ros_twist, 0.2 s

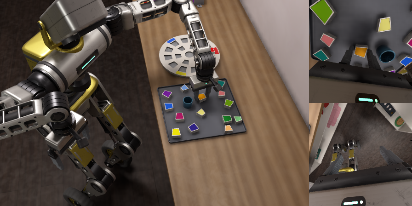R 279 -291 292, 0 0 -100, 0 -100 0, 110. L 433 296 27, 0 0 -100, -63 -77 0, 41. Base. Camera 779 -609 1172, -34 52 -78, 85 52 -3

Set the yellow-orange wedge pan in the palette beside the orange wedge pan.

right_twist: {linear: {x: 0.000, y: 0.000, z: 0.000}, angular: {x: 0.00, y: 0.00, z: 0.00}}
right_gripper: {position: 0.110}
left_twist: {linear: {x: 0.001, y: -0.001, z: -0.002}, angular: {x: 0.00, y: 0.00, z: 0.00}}
left_gripper: {position: 0.029}
cmd_vel: {linear: {x: 0.000, y: 0.000}, angular: {z: 0.00}}
